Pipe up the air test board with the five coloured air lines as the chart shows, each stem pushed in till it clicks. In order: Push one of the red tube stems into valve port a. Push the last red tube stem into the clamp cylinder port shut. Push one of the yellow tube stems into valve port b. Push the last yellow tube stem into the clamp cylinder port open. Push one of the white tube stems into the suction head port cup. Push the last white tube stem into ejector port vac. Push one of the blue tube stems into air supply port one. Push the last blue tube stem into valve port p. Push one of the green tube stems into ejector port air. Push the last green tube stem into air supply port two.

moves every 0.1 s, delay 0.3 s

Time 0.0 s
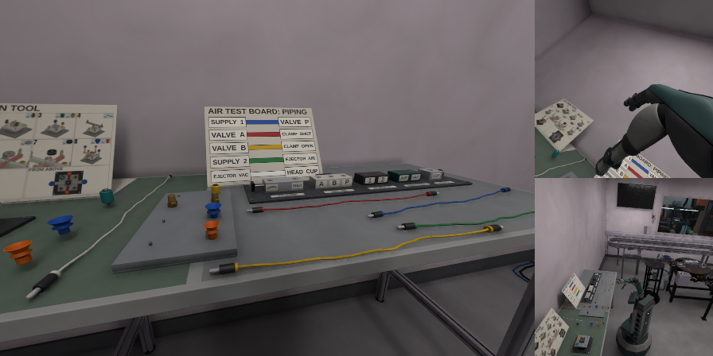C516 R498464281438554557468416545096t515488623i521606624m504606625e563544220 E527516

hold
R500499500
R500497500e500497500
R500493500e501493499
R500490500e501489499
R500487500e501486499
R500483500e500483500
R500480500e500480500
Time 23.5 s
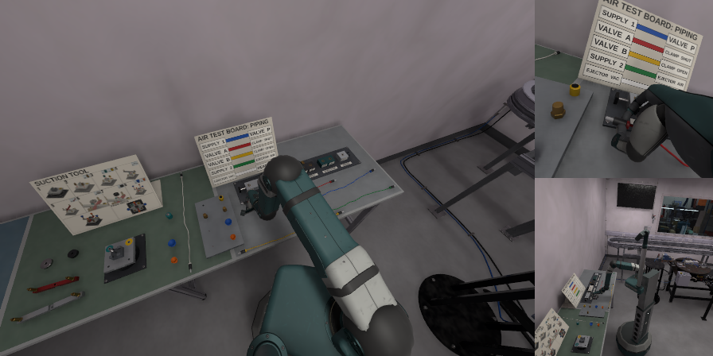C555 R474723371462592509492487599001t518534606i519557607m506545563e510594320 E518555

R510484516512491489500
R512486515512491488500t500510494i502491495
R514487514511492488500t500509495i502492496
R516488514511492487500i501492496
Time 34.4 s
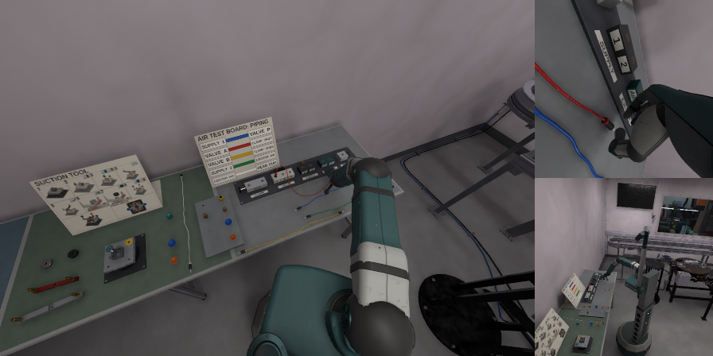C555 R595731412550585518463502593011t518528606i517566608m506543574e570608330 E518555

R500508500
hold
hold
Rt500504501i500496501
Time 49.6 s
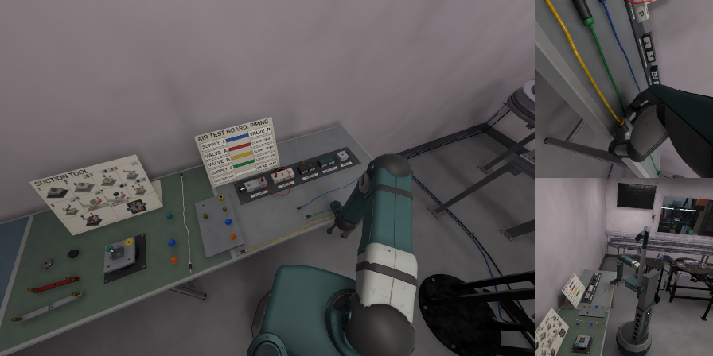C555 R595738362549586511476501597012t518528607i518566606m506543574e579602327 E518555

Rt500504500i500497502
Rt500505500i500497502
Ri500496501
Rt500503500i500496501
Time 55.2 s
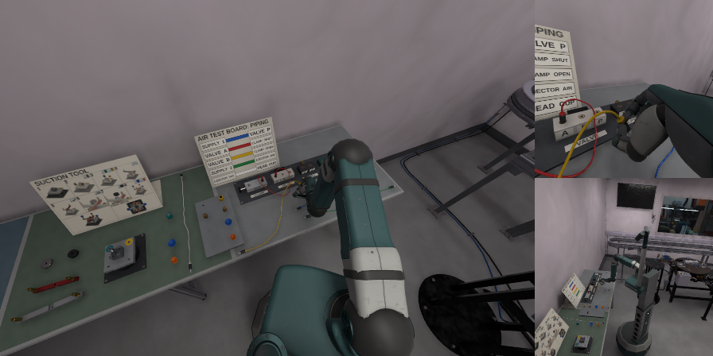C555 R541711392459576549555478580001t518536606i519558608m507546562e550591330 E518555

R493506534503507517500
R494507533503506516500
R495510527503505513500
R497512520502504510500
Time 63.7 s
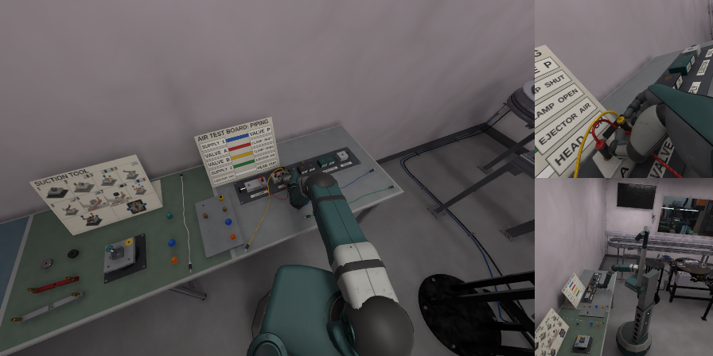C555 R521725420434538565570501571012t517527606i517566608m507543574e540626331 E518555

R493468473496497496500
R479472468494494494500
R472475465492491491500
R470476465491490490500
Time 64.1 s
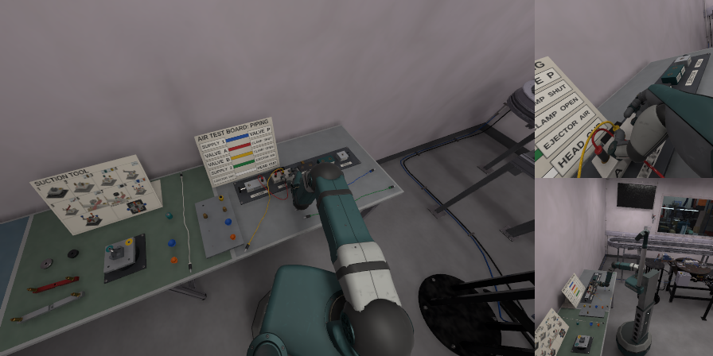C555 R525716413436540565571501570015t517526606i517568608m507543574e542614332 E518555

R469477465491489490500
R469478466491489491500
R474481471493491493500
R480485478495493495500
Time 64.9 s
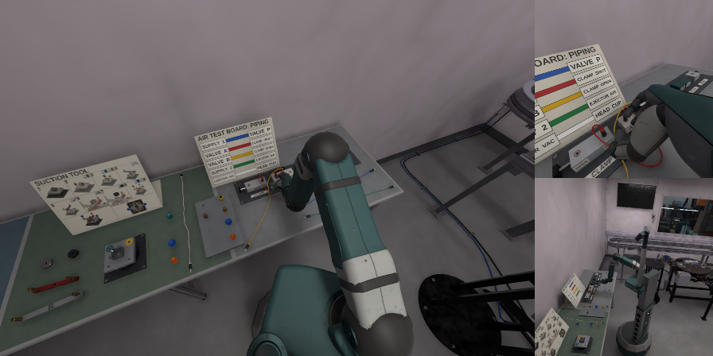C555 R507698386435565539554503584015t517525606i517568608m507543574e531579324 E518555

hold
B503500495
B508500487
B513500476
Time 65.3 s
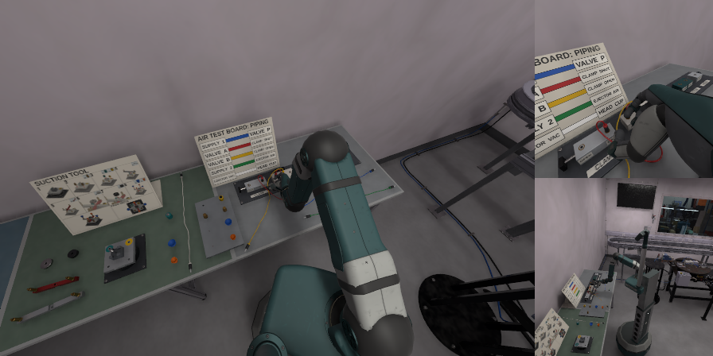C555 R505698385435566538552503585015t517525606i517568608m507543574e531578323 E518555

B519499466
R501500501 B524499456
B529499449
R501500501 B533498442
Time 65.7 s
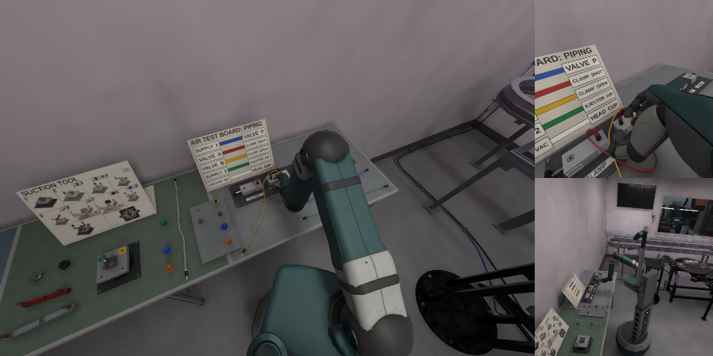C555 R505698385435566538552503585015t517525606i517568608m507543574e529578322 E518555

B537498434
R502500501 B540497429
B543497425
B546497421
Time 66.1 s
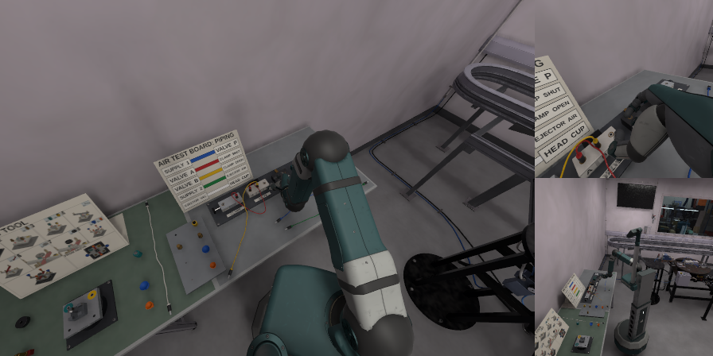C555 R506697385435566538552503585015t517525606i517568608m507543574e528578321 E518555

B547497419
R501500500 B547496416
B547496415
B547496419
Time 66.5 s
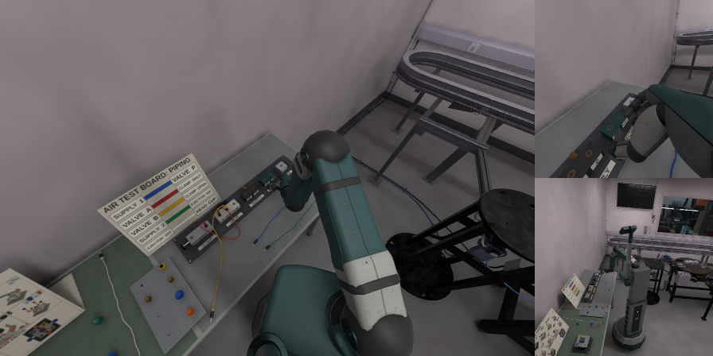C555 R506698385435566538552503585015t517525606i517568608m507543574e528578320 E518555

B545497422
B543497425
B540497429
B537497435
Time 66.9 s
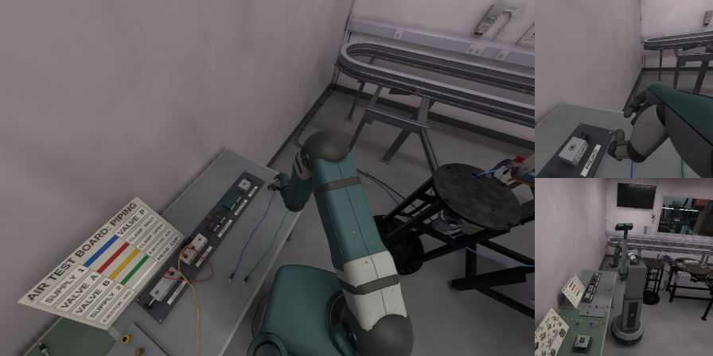C555 R506698385435566538552503585015t517526606i517568608m507543574e527578320 E518555

B533498442
B529498451
B524498459
R500499499 B519499467
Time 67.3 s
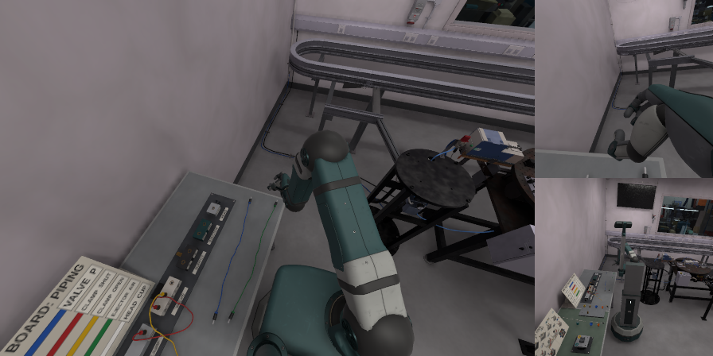C555 R505698385435566538552503585015t517526606i517568608m507543574e528578320 E518555

B513499478
R499499499 B508499487
R498500498
R499500499 B500499502
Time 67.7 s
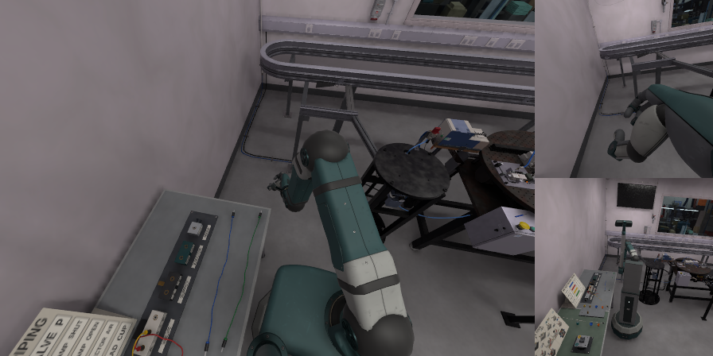C555 R505698385435566538552503585015t517526606i517568608m507543574e529578321 E518555

B499499509
B500499516
B500499523
R500500500 B500499529
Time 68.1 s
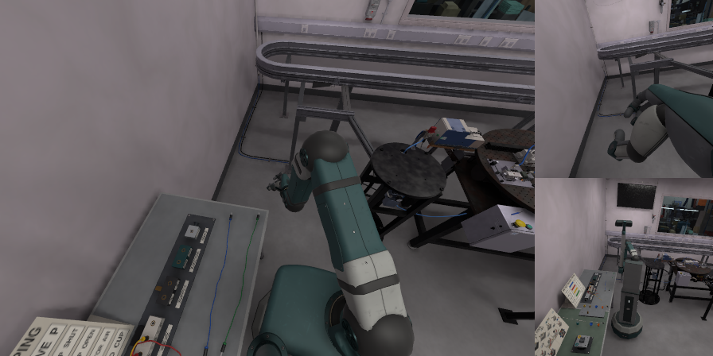C555 R505698385435566537552503585015t517525606i517568608m507543574e531578323 E518555

B500499535
B500499541
R499500500 B500499547
B500499551
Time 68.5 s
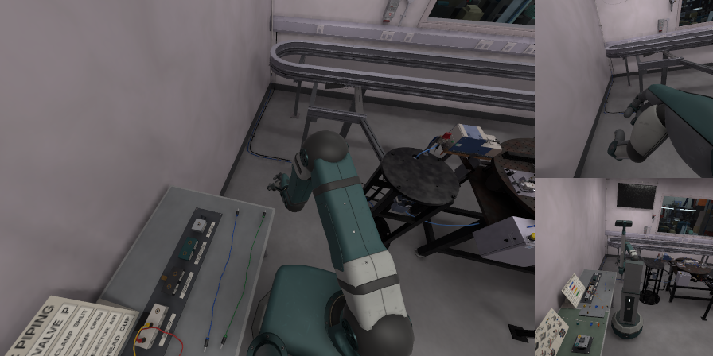C555 R505698385435566538552503585015t517525606i517568608m507543574e531578323 E518555

B500499556
B500499562
B501499566
B501499570
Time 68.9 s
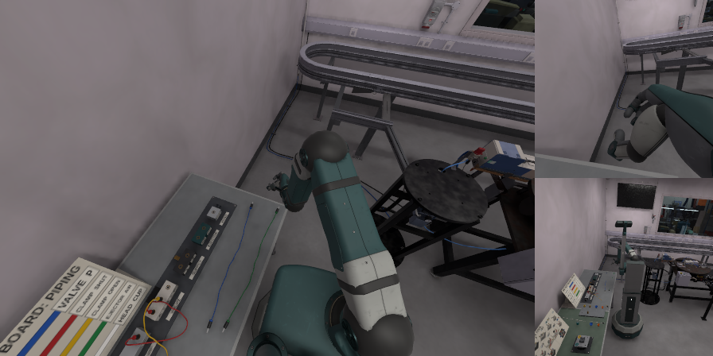C555 R505698385435566537552503585015t517526606i517568608m507543574e532578323 E518555

R500500500500500500500 B500499574
B500499577
R499499499 B501499580
B501499583
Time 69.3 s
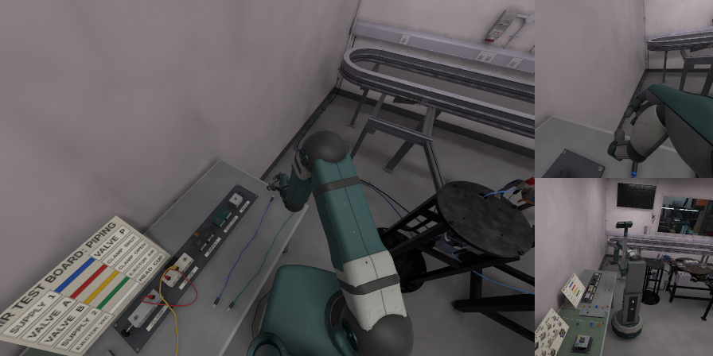C555 R505698385435566537552503585015t517526606i517568608m507543574e533578323 E518555

B501499585
B501499586
B501499587
B501499589
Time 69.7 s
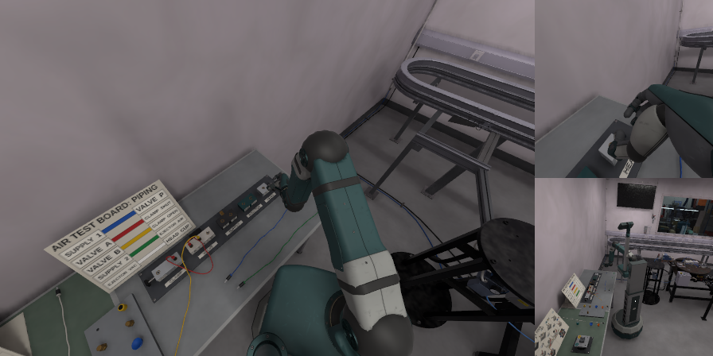C555 R504698385435566537552503585015t517525606i517568608m507543574e533578323 E518555

B501499589
B501499589
B501499587
B501499587
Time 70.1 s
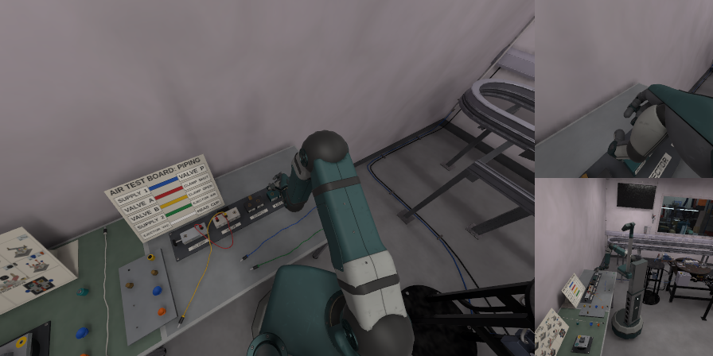C555 R505698385435566537552503585015t517525606i517568608m507543574e533578323 E518555

B501499585
B501498583
B501498580
B502498577
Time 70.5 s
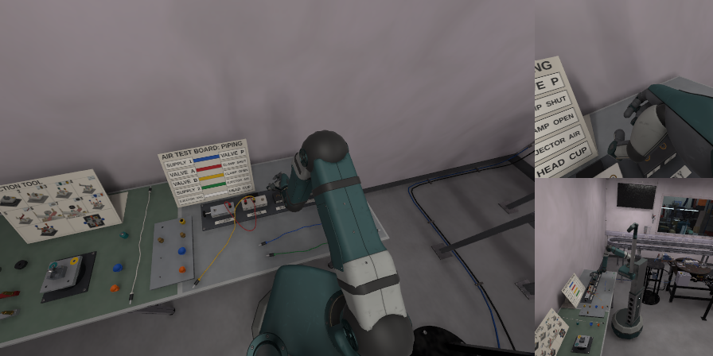C555 R505698385435566537552503585015t517525606i517568608m507543574e533578323 E518555

B502498575
B501498572
B501498567
B502498561
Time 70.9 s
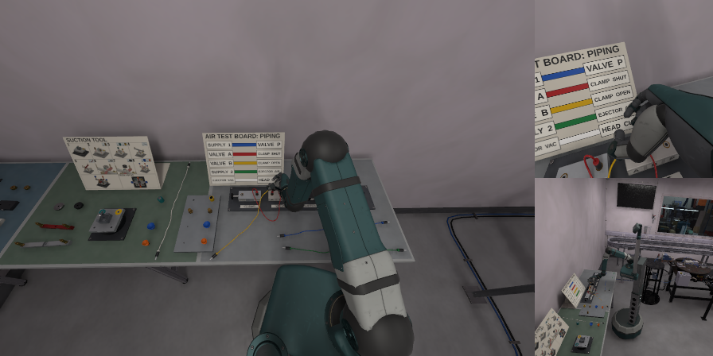C555 R505698385435566537552503585015t517525606i517568608m507543574e533578323 E518555

R501500500 B502498558
B502498554
B501498548
B501498542
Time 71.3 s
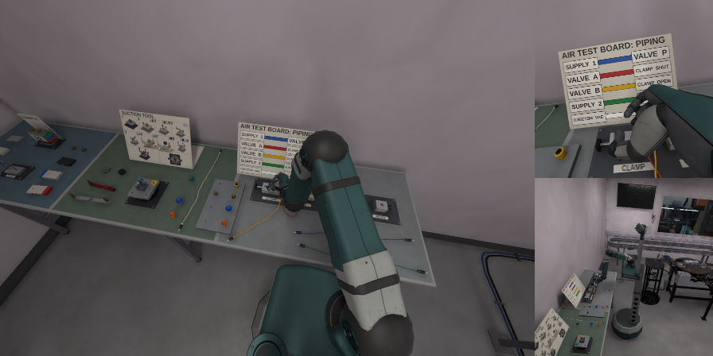C555 R505698385435566537552503585015t517525606i517568608m507543574e532578323 E518555

R501500500 B501498536
B501498530
R501500500 B501498524
B501498518
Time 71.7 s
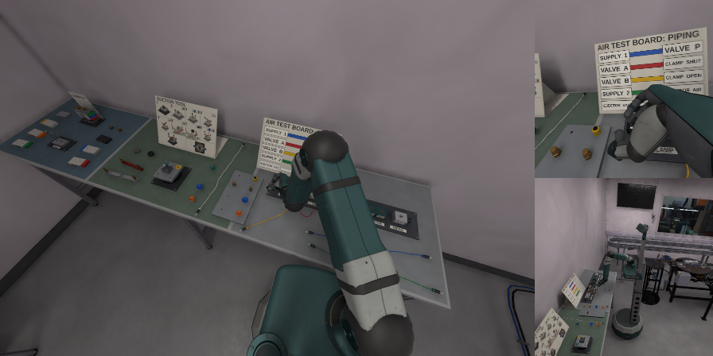C555 R505698385435566537552503585015t517525606i517568608m507543574e532578323 E518555

R501499500 B501498512
B500498506
hold
hold
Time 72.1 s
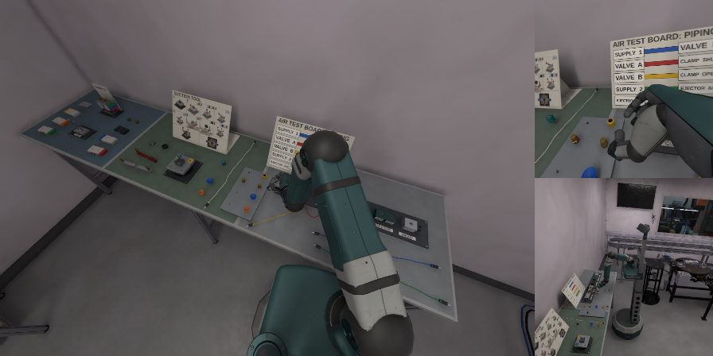C555 R505698385435566538552503585015t517525606i517568608m507543574e531578323 E518555

hold
B500500500
R500503500e500504500
R500509500e500510500
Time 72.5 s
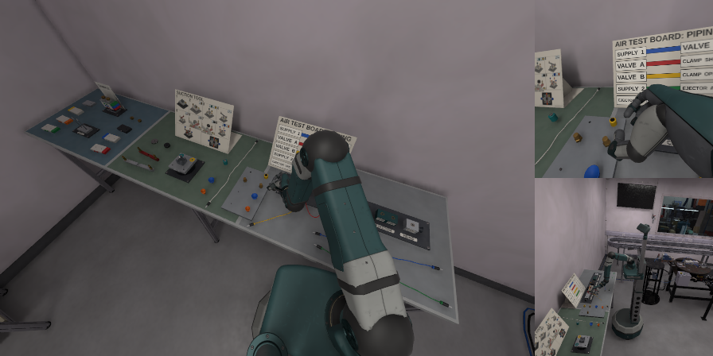C555 R505697385435566538552503585015t517525606i517568608m507543574e530578323 E518555

R500514500e500514500
R500511500e500511500
hold
hold
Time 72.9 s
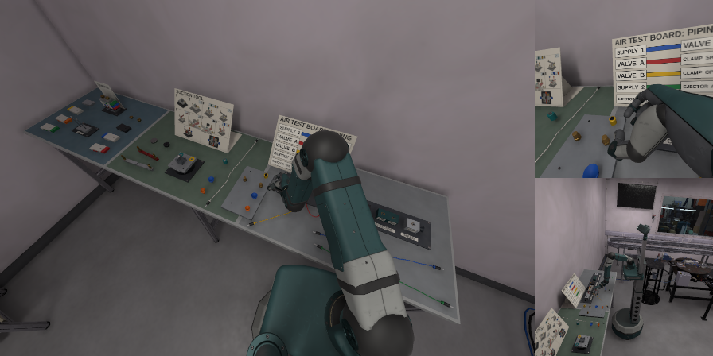C555 R505698385435566538552503585015t517525606i517568608m507543574e530577323 E518555

hold
hold
R498499493499499499500
R495498484499497498500
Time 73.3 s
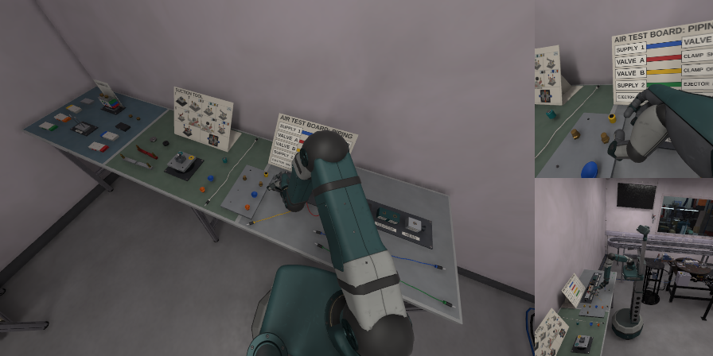C555 R505698385435566538552503585015t517525606i517568608m507543574e530578323 E518555

R491506473498495497500
R487516465497494497500
R484523461497492496500
R484525459497491495500
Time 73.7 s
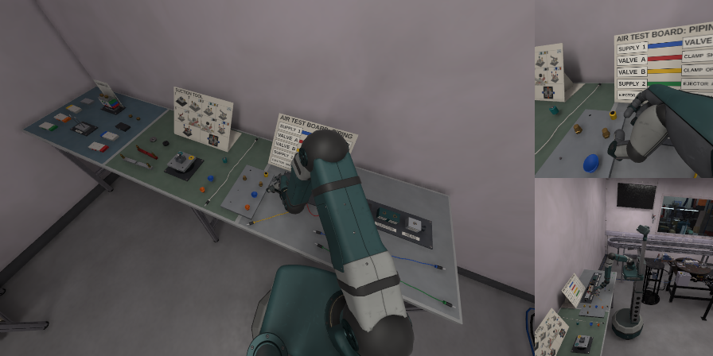C555 R504697380435568535550503587015t517526606i517568608m507543574e530577322 E518555

R483525457496490495500
R483525458496490495500
R484526459497490495500
R485527462498490496500
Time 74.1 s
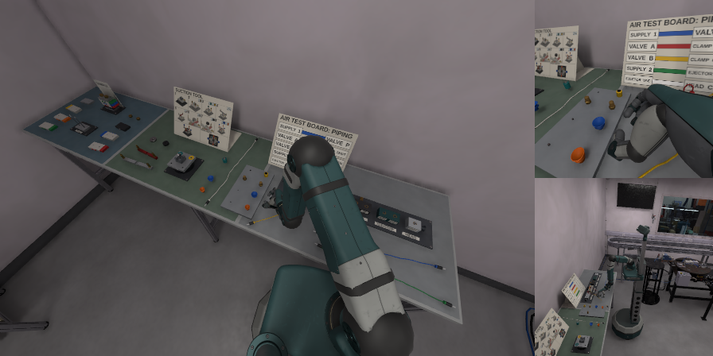C555 R498707363436573524540504592015t517525606i517568608m507543574e524581322 E518555

R488526470498493497500
R491522480499495499500
R495513490
R498505497500499500500
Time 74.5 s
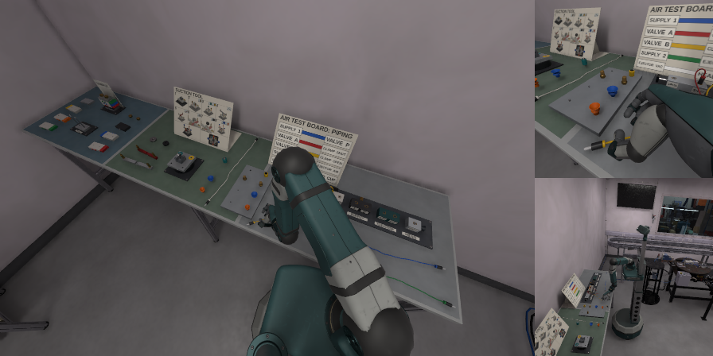C555 R492718347439578513527505596015t517525606i517568608m507543574e515589321 E518555

hold
hold
R490505504500500502500
R480511508501500505500
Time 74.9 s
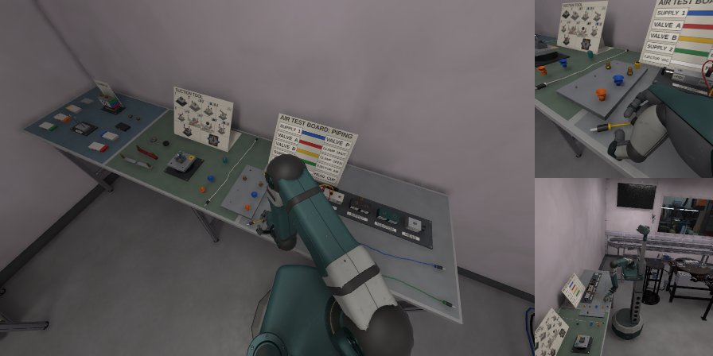C555 R490723343439579510524506597015t517525606i517568608m507543574e511595321 E518555

R478517509501500505500
R482521508501499504500
R490521505
R496517501
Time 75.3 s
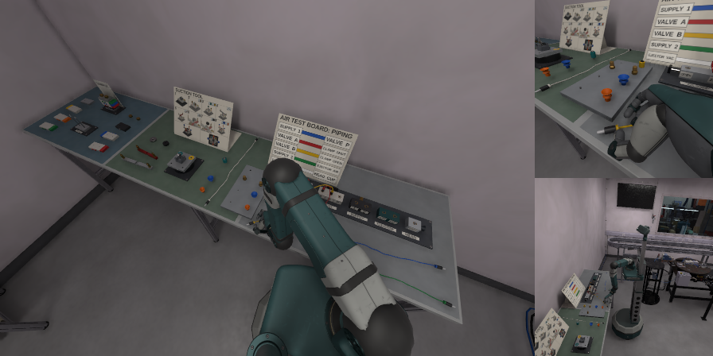C555 R484726345436576511523506597015t517525606i517568608m507543574e509598321 E518555

R499509500
hold
Ri499501501m499501501
R500503499
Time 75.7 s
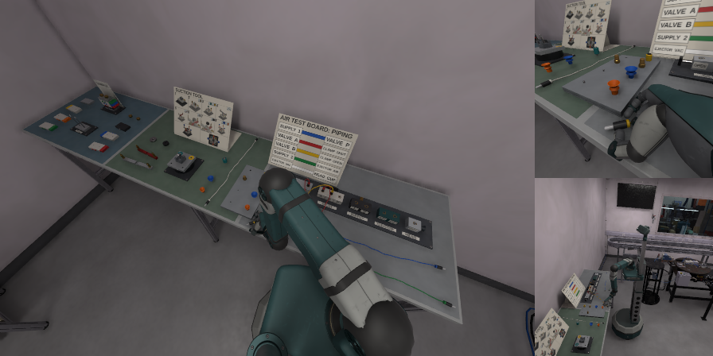C555 R480734347434574511522505597015t517525606i518567607m507543574e506607321 E518555

Ri499502502
Ri498503502
hold
Rt500505500i499497502
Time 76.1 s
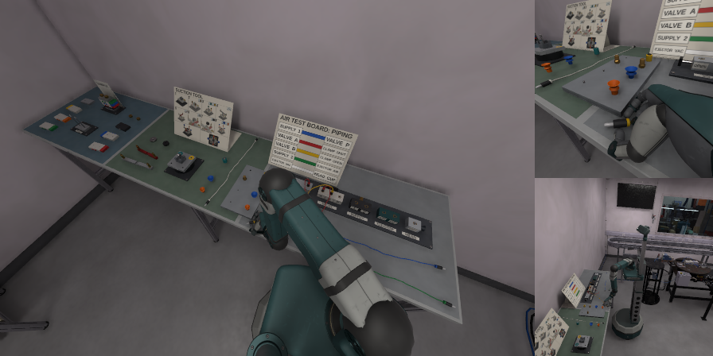C555 R480734348434574511522505597015t517525606i518567606m506544574e507608321 E518555

Ri500497501
Ri500496501
Rt500503500i500496500
Ri500496501
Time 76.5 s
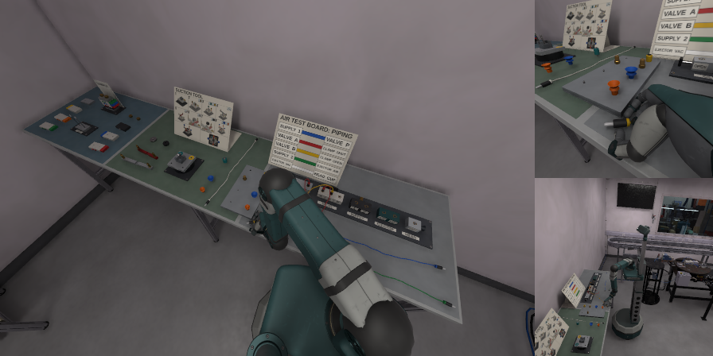C555 R480734348434574512522505597012t517528606i518566607m506544574e507608321 E518555

Rt500502500i500496501
Rt500502500i499501501
Rt500503498i500497499m501500500
Rt502511494i502489495m501500497
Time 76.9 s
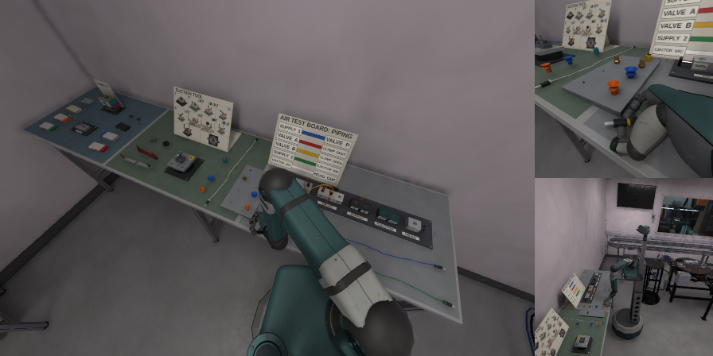C555 R480734348434574511522505597007t517531607i518562607m506544574e507608321 E518555

Rt503518490i504482490
Rt503518490i504482490m500500497
Rt502517491m500500497
Rt502517491i503484491m500500497
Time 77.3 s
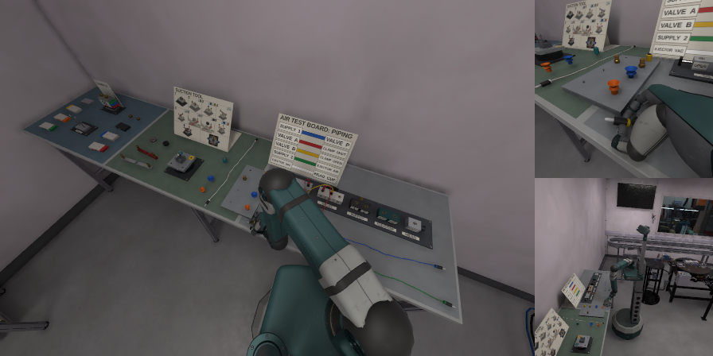C555 R480734347434574511522505597001t518535605i519559606m506544572e507608321 E518555

Rt502517490m500500497
Ri504483490m500500497
hold
Rt503517489i503482489m500500497
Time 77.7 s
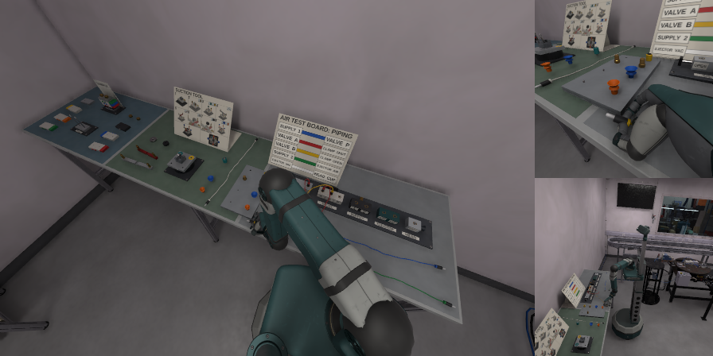C555 R480734347434574511522505597000t518538605i519558606m507544569e507608321 E518555

hold
hold
Rm500501498
hold
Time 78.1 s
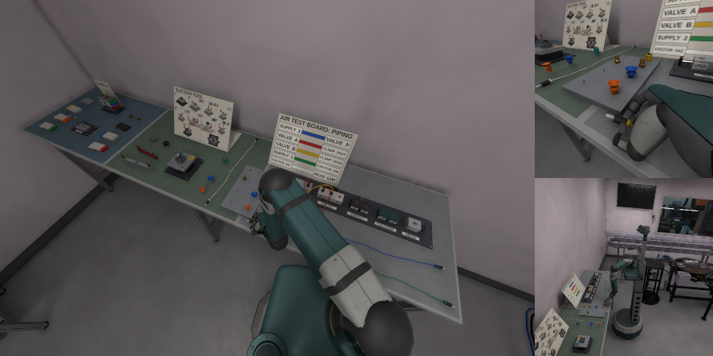C555 R480734347434574511522505597000t518537605i519558606m506544565e507608321 E518555

hold
hold
hold
hold
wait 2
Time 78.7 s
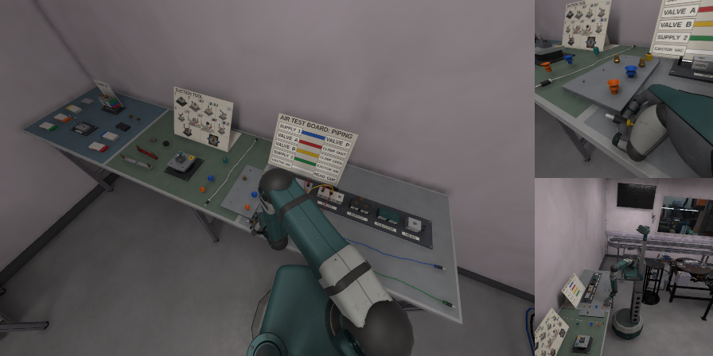C555 R480734347434574511522505597000t518537605i519558606m506545563e506608321 E518555

hold
hold
hold
hold
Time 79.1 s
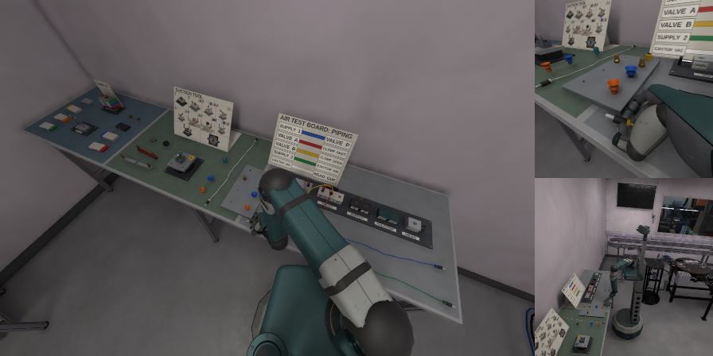C555 R480734347434574511522505597000t518537605i519558606m506545563e506608321 E518555

R500500499
R500491500500500499500
R501480503501499498500
R502468507504496496500t501515491i502484492m500500499
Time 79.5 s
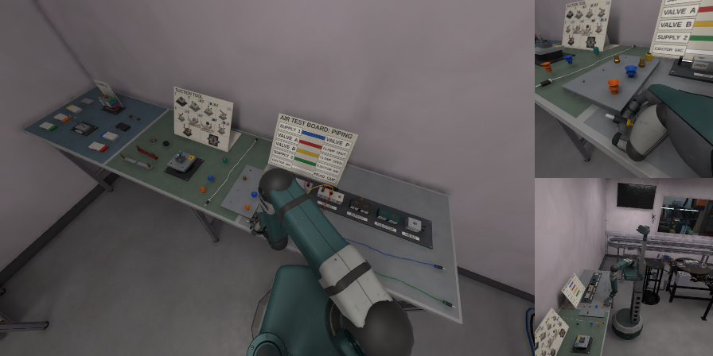C555 R480734347434574511522505597000t518537605i519558606m506545563e506608321 E518555

R503461511508494493500t501511494i502488494m500501498
R504459515510492490500t500508496i501491496
R504461517511491488500i499490494m500501500
R505463518511491488500i497490495m500500501
